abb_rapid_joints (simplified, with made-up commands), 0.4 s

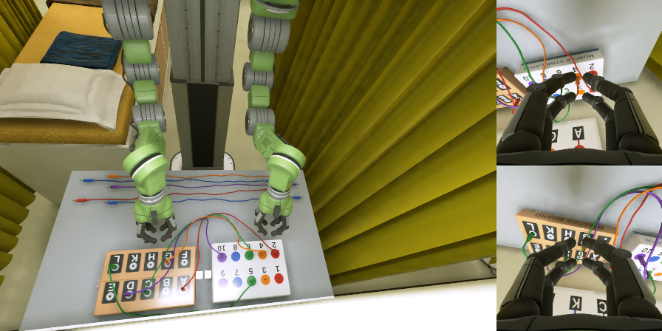R joints -10 1 53 71 126 134 37, 593 -124 142, 35 -2 -94, -19 98 -9, 8, tips 18 -12 147, 18 12 147, -18 12 147, -18 -13 147. L joints 0 0 57 70 128 136 27, 596 203 155, 34 1 -94, 19 98 8, 9, tips 18 12 146, 18 -12 147, -18 -13 147, -18 13 147. Torso joints 742. Base. Camera 795 4 851, -51 19 -84, 10 98 16
T_ROB_R: MoveAbsJ [-10.2,1.2,53.3,70.9,126.1,133.5,37.0], v10, fine, tool0;
T_ROB_R: g_MoveTo 8.0;
T_ROB_R: Set_thumb [18.4,-11.9,146.8];
T_ROB_R: Set_index [18.4,12.1,146.6];
T_ROB_R: Set_middle [-18.4,12.4,146.5];
T_ROB_R: Set_ring [-18.4,-12.5,146.6];
T_ROB_L: MoveAbsJ [0.2,0.2,56.6,70.1,128.4,135.7,26.7], v10, fine, tool0;
T_ROB_L: g_MoveTo 8.8;
T_ROB_L: Set_thumb [18.4,12.5,146.4];
T_ROB_L: Set_index [18.4,-12.3,146.5];
T_ROB_L: Set_middle [-18.4,-12.6,146.8];
T_ROB_L: Set_ring [-18.4,13.2,146.6];
Set_torso [741.5];
Set_base [0.0,0.0,0.0];

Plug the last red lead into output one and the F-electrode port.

T_ROB_R: MoveAbsJ [-9.0,-5.4,73.5,52.1,104.5,148.6,1.8], v300, fine, tool0;
T_ROB_R: g_MoveTo 8.8;
T_ROB_R: Set_thumb [18.4,-12.6,146.8];
T_ROB_R: Set_index [18.4,12.4,146.7];
T_ROB_R: Set_middle [-18.4,12.2,146.5];
T_ROB_R: Set_ring [-18.4,-12.4,146.6];
T_ROB_L: MoveAbsJ [-4.3,-6.0,76.7,50.7,104.7,150.2,-2.9], v300, fine, tool0;
T_ROB_L: g_MoveTo 8.4;
T_ROB_L: Set_thumb [18.4,12.6,146.4];
T_ROB_L: Set_index [18.4,-12.4,146.2];
T_ROB_L: Set_middle [-18.4,-12.3,147.3];
T_ROB_L: Set_ring [-18.4,12.8,146.6];
Set_base [0.1,0.0,0.0];
